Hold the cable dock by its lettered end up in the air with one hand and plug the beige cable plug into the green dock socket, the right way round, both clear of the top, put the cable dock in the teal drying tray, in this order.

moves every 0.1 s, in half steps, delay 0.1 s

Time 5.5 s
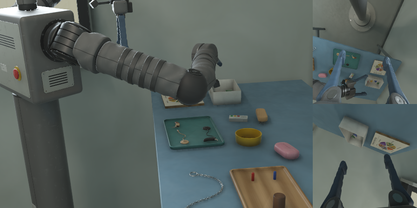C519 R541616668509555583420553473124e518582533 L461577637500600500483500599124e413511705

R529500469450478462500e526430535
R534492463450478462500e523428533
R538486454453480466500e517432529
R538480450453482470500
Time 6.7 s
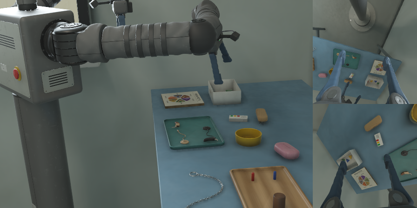C519 R557609643531592523465533412124e524550547 L461577637500600500483500599124e413512705

R507524472463492484500
R503530478467492485500
R501532482469494485500
R501530486473494487500e500482538
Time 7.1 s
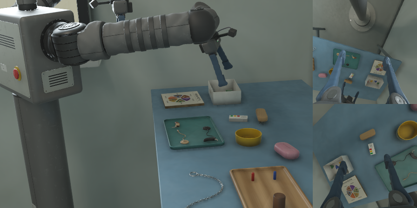C519 R558613638539592504473516405124e524546554 L461577637500600500483500599124e413512705

R501526488477494487500e497484534
R502522490482494489500e497486528
R500522490484494491500
R502516494488496493500
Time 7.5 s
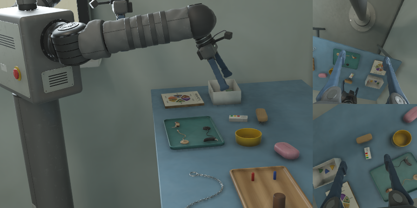C519 R558618636546589494477505403124e524544559 L461577637500600500483500599124e413512705

R500512494492496494500
R500508496494498496500
hold
hold
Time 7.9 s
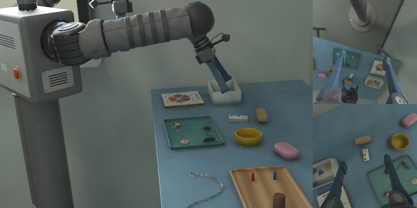C519 R558620635549587490479501402124e524543561 L461577637500600500483500599124e413512705

hold
R500518500500500500460
R500536500500500500460
R502564498500500500460
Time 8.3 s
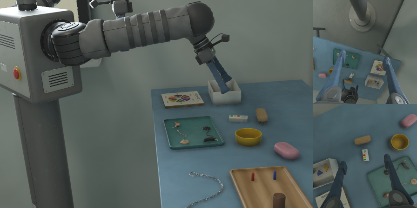C519 R558622635549587490479500402124e524545561 L461577637500600500483500599124e413512705

R504582498
R508594498500500500460
R510596498500498500465
R514588497
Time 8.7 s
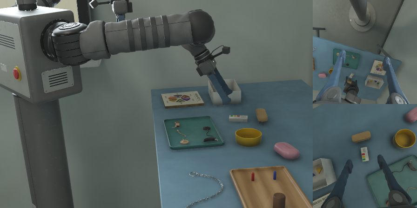C519 R559636635549587489479500402084e525553563 L462577637500600500483500599124e413512705

R516576495
R518560495
R516548495
R514532497
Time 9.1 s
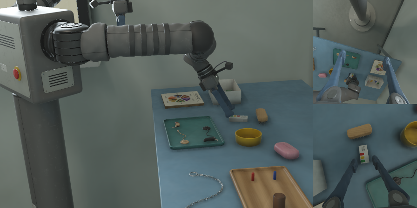C519 R562649634549587489479499402050e525560565 L461577637500600500483500599124e413512705

R510520498
hold
R502504500
hold
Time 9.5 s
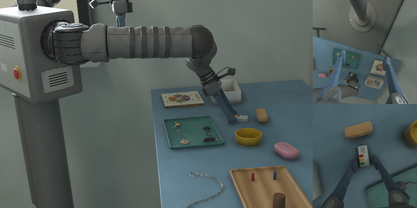C519 R563652634549587490479500402050e525561565 L461577637500600500483500599124e413512705

R500500500500502500460
R500500500500500500460
R500500500500500500460
hold
R500500500500500500460
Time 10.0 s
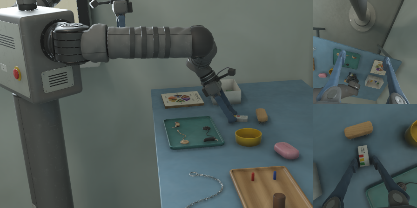C519 R563652634549587489479500402031e524561565 L461577637500600500483500599124e413512705

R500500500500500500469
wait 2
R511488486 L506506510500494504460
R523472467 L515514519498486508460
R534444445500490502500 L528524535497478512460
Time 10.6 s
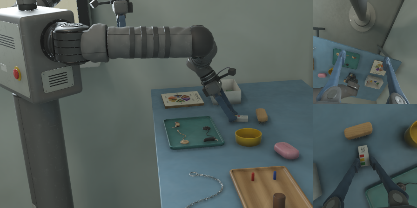C519 R566649630549587490480500402031e525560563 L463579639497600499478500598124e413512705

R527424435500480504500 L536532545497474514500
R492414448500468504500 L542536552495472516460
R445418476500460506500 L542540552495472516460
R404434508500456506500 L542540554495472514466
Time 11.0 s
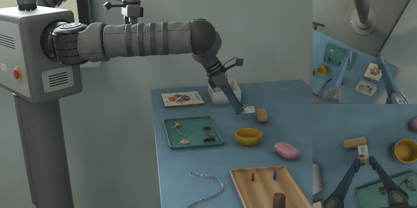C519 R565637623548588498496500400031e524552546 L469584647489599495464501593084e416517707

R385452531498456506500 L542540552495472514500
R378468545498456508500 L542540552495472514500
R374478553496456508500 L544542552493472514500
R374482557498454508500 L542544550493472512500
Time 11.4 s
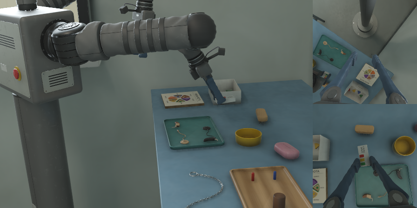C519 R544629629544589510522500403031e523548543 L477591656481597489449500586050e419524707

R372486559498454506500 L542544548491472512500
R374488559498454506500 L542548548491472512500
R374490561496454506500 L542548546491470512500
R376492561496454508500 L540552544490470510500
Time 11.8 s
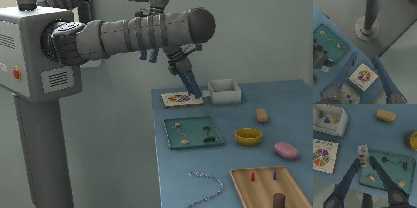C519 R520627641536591521551499414031e524545551 L485600665475594478433500574050e422532707

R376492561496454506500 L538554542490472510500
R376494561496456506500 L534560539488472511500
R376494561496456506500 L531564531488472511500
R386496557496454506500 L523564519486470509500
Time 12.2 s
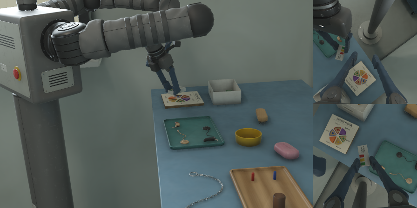C519 R498626652526593527572499431031e524543564 L491611671473590467421499562050e426541706

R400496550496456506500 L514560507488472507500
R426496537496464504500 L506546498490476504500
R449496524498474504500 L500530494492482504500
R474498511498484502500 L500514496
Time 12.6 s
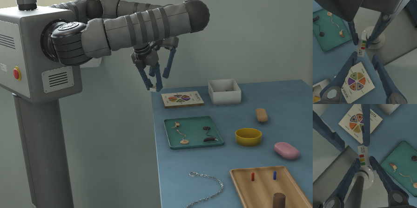C519 R487625658519594529584500446031e522542574 L492618671475587458414500551050e426550707

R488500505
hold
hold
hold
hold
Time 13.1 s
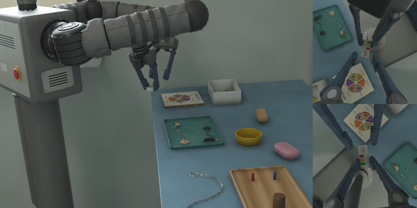C519 R485625659517594530586500449031e522542575 L492619671475587457413500550050e426551707

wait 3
L496506496
L494512490
L491522486502500498500
L489526484504500498500
L489530484504500498500
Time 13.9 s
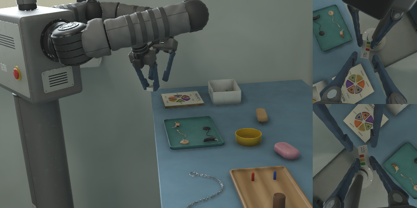C519 R485625659517594530586500449031e522542575 L491621669476587458413500550050e425552709

L491528486
L496522490502500498500
L496514492
hold
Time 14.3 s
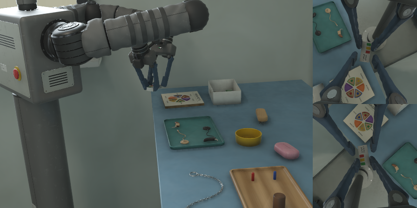C519 R485625659517594530586500449031e522542575 L490625667477588459413500550050e424554710

hold
hold
L500500500500500500460
L500500500500500500460
L500500500500500500460
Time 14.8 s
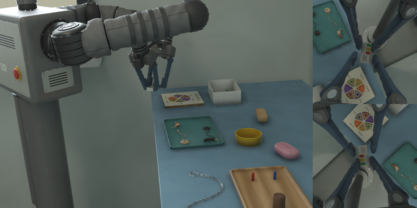C519 R485625659517594530586500449031e522542575 L490626667477588459413500550041e424554710

L500500500500500500460
L500500500500500500468
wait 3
R500500500500500500519
hold
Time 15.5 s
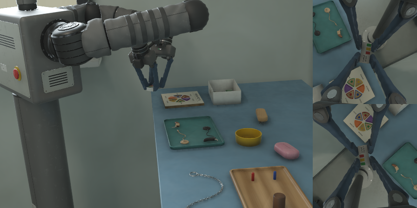C519 R485625659517594530586500449031e522542575 L490626667477588459413500550031e424554710

hold
hold
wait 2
R500496498
R498488496
